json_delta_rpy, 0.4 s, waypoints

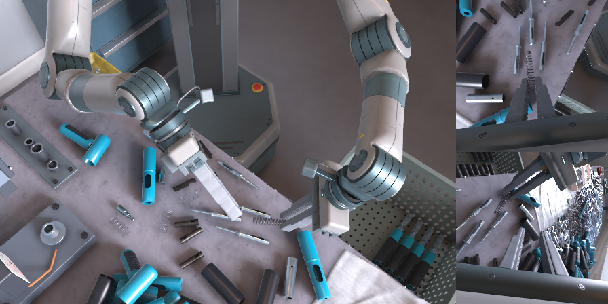R 749 40 157, 55 53 -64, 70 12 70, 30. L 738 157 46, -7 -44 -89, -99 16 0, 13. Camera 1060 23 864, -52 2 -85, 6 100 -1

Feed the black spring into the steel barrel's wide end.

{"right": {"position": {"x": 6.2, "y": 6.1, "z": -6.9}}, "left": {"position": {"x": 38.3, "y": -15.6, "z": 65.4}, "rotation": {"roll": 0.1, "pitch": 0.1, "yaw": 16.1}, "grip": 0.07}}
